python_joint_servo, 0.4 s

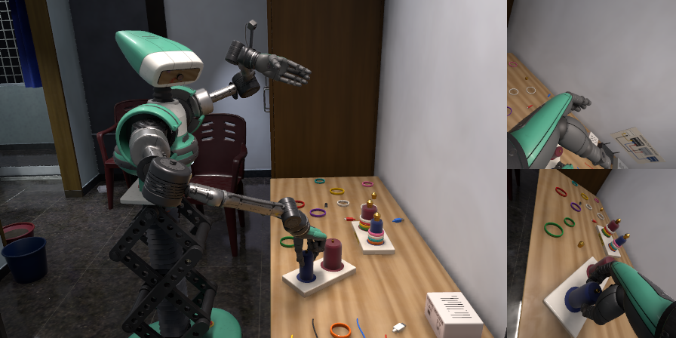R joints 81 72 -101 95 110 -37 -45, 483 -300 86, 1 -1 -100, 61 79 -1, 35, tips 15 23 124, 24 73 125, 7 72 125, -10 40 58, -21 40 52. L joints 108 30 -63 118 -128 84 -21, 458 -63 611, 50 -84 -20, -80 -54 26, 96, tips 15 12 123, 21 -106 124, 4 -106 125, -13 -107 122, -28 -104 102. Torso joints 304. Base. Camera 397 -1356 742, -5 94 -33, 100 4 -4
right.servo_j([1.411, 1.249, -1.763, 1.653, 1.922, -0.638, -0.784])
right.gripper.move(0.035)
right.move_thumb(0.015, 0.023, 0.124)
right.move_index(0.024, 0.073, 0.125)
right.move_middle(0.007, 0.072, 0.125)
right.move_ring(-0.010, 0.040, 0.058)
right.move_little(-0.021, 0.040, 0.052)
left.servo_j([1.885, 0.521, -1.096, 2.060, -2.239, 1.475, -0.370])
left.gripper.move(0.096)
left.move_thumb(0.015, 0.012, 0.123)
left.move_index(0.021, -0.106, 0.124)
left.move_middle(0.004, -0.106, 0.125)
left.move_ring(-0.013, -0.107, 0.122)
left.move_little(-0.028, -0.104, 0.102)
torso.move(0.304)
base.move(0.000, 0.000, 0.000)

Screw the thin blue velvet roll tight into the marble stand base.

right.servo_j([1.518, 1.303, -1.912, 1.860, 1.146, -0.524, 0.378])
right.gripper.move(0.020)
right.move_thumb(0.016, 0.035, 0.121)
right.move_index(0.023, 0.065, 0.124)
right.move_middle(0.006, 0.066, 0.124)
right.move_ring(-0.010, 0.041, 0.057)
right.move_little(-0.021, 0.041, 0.051)
left.servo_j([1.886, 0.521, -1.095, 2.060, -2.238, 1.476, -0.370])
